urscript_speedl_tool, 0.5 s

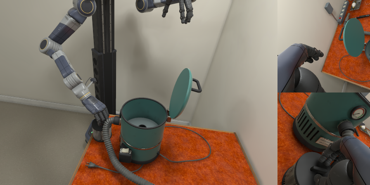R -142 618 643, 15 99 -8, 86 -17 -47, 26, tips 15 26 124, 21 68 125, 4 67 125, -12 68 122, -28 70 109. L 161 133 789, 0 100 0, -61 0 79, 96, tips 15 12 123, 21 -106 124, 4 -106 125, -13 -107 122, -28 -104 102. Camera 730, 4 56 83, 100 -8 0

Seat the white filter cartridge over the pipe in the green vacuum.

speedl(in_tool([0.001, -0.002, 0.007, 0.00, 0.00, 0.00]), a=5) # right
rq_move(204) # right
set_thumb([0.000, 0.007, 0.000]) # right
set_index([0.000, -0.008, 0.000]) # right
set_middle([0.000, -0.008, 0.000]) # right
set_ring([0.000, -0.010, 0.000]) # right
set_little([0.000, -0.010, 0.000]) # right
speedl(in_tool([-0.001, 0.001, 0.000, 0.00, 0.00, 0.00]), a=5) # left
rq_move(0) # left
set_thumb([0.000, 0.000, 0.000]) # left
set_index([0.000, 0.000, 0.000]) # left
set_middle([0.000, 0.000, 0.000]) # left
set_ring([0.000, 0.000, 0.000]) # left
set_little([0.000, 0.000, 0.000]) # left
